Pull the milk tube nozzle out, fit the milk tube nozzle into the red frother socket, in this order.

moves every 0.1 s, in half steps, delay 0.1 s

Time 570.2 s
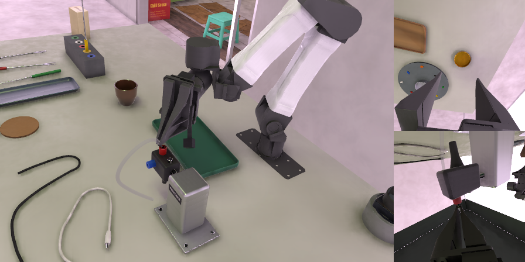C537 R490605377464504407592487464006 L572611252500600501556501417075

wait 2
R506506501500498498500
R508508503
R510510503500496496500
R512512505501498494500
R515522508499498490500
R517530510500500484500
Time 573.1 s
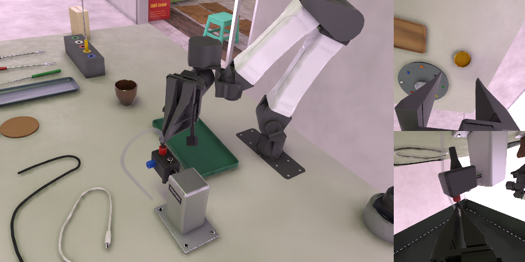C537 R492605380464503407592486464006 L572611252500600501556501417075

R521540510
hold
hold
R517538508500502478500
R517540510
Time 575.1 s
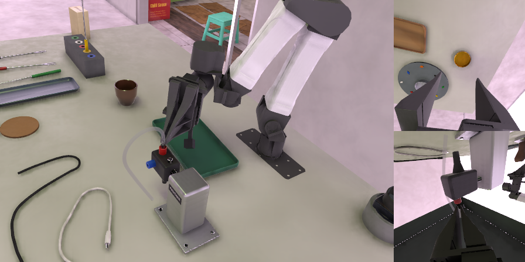C537 R492607381465500406593489466006 L572611252500600501556501417075

R518540500499504472500
R510518501500504484500
R500500502499504494500
R494484501500504504500
R490476501499502508500
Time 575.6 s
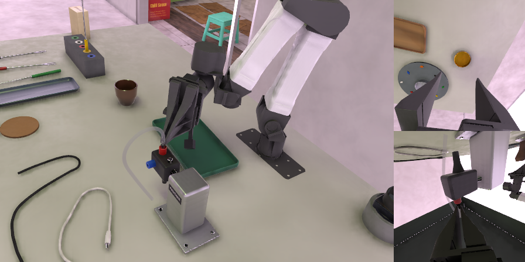C537 R492607381465500406593490465006 L572611252500600501556501417075

hold
R492488501498502502500
R496500502498502496500
R496502502
R496504502498502496500
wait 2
R500506502499502490509
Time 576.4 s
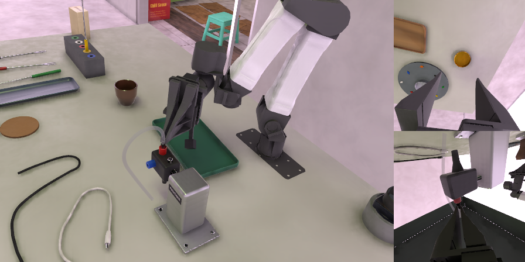C537 R492606381465499407593490465006 L572611252500600501556501417075

R504512502497502486500
R510524505498500478509
R516534506497500472500
R518540506
R515542508497500470500
hold
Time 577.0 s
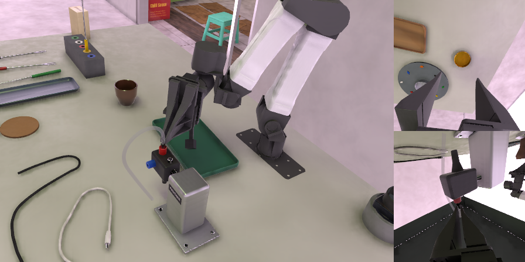C537 R492606381464499407593488465007 L572611252500600501556501417075

R516542506
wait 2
R513532507498502478500
R511526509498502480500
R515536510497502474500
R523550510498502464500
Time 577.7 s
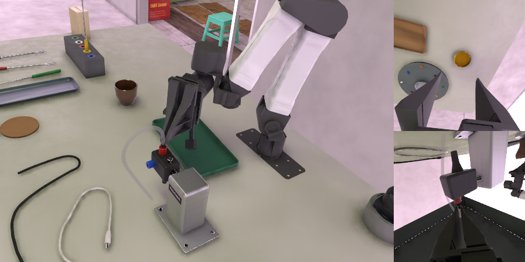C537 R492606381465499407593487465007 L572611252500600501556501417075

R531568507497502453500
R542584506497500443500
R552600503496500433500
R562612500497498425500
R572622499496498417500
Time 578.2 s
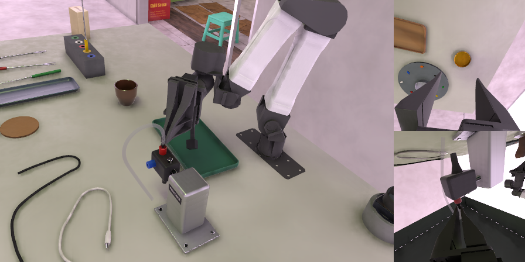C537 R492607382464499407592485465006 L572611252500600501556501417075

R579628498496498413500
R581626498497498411500
hold
hold
R575626497501500412504
R573628495505500410500
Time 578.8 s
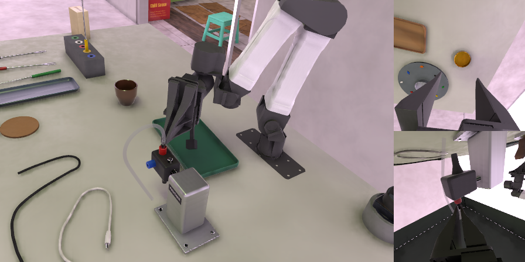C537 R493608382465499406592483465006 L572611252500600501556501417075

R573630495509502408500
R573628497511504411500
R570632501511506411500
R570634503511508411500
R570634503509510412500
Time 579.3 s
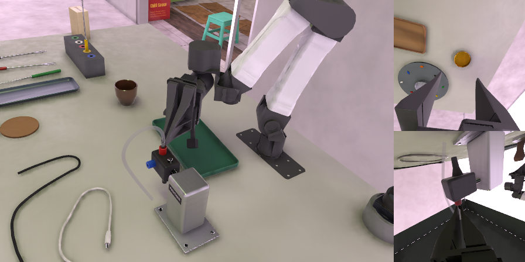C537 R493608381465503406592482465006 L572611252500600501556501417075

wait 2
R558614502503510426500
R546594502502508438500
R536574500501506450500
R524554498500506462500
R516532500499504474500
R506514499498502484500
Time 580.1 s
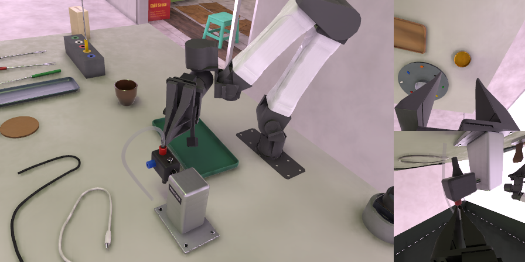C537 R493608381466505406592484466006 L572611252500600501556501417075

R500496500498500496500
R494480499499498508500
R490472499499498512500
R490472499499498514500
R492484499499498506500
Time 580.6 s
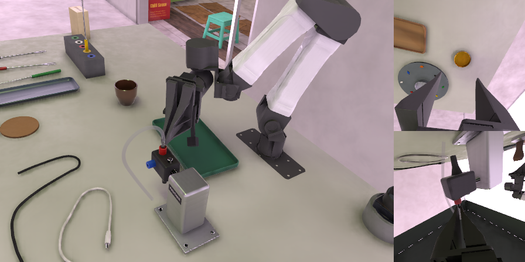C537 R493607381466505406593485466006 L572611252500600501556501417075

R496496500498500500500
R496500500498500498500
hold
hold
R498500500500500498524
hold
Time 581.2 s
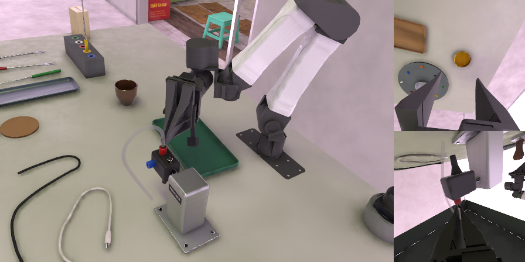C537 R492607381466504406593484466006 L572611252500600501556501417075

hold
hold
R501500506502504498500
R507500515505510494500
R513490529507518493500
